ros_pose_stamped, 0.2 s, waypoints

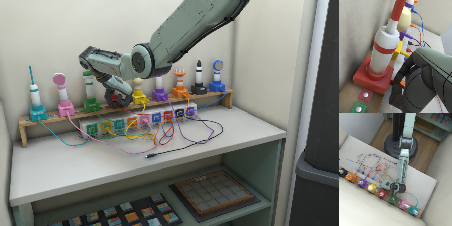R 715 -260 111, 23 -5 -97, -61 -79 -10, 0, tips 21 46 127, 24 68 130, 8 54 76, -13 52 67. Base. Camera -126 633 533, 51 -79 -35, -84 -54 -2
pose: {position: {x: 0.7153, y: -0.2599, z: 0.1112}, orientation: {x: -0.938, y: 0.325, z: -0.117, w: 0.015}}
gripper: {position: 0.0000}
thumb: {thumb_x: 0.0206, thumb_y: 0.0461, thumb_z: 0.1272}
index: {index_x: 0.0245, index_y: 0.0684, index_z: 0.1302}
middle: {middle_x: 0.0082, middle_y: 0.0539, middle_z: 0.0758}
ring: {ring_x: -0.0135, ring_y: 0.0522, ring_z: 0.0670}
base: {forward: 0.0000, left: 0.0000, turn_left: 0.000}

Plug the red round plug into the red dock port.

pose: {position: {x: 0.7224, y: -0.2642, z: 0.1109}, orientation: {x: -0.938, y: 0.325, z: -0.117, w: 0.016}}
thumb: {thumb_x: 0.0261, thumb_y: 0.0680, thumb_z: 0.1133}
index: {index_x: 0.0296, index_y: 0.0461, index_z: 0.1154}
middle: {middle_x: 0.0082, middle_y: 0.0539, middle_z: 0.0759}
ring: {ring_x: -0.0135, ring_y: 0.0521, ring_z: 0.0671}
base: {forward: 0.0002, left: 0.0000, turn_left: 0.000}
